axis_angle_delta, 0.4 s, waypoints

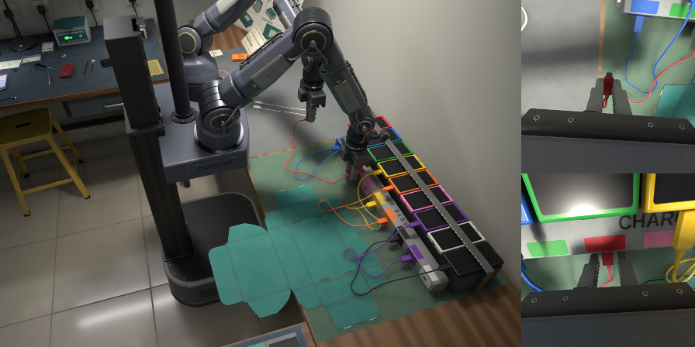R 452 -338 37, 1 0 -100, 0 -100 0, 26. L 375 -149 146, 0 0 -100, 0 -100 0, 12. Base. Camera -86 -1170 998, 19 68 -71, 96 -28 -2

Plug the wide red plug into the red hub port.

right position: -4.0 -1.1 8.0; rotation: -0.04 0.80 0.60 0.2
left position: 4.3 -1.8 -0.8; rotation: 0.11 -0.99 -0.01 0.6; gripper: 0.0
base: 0.0 0.0 0.0
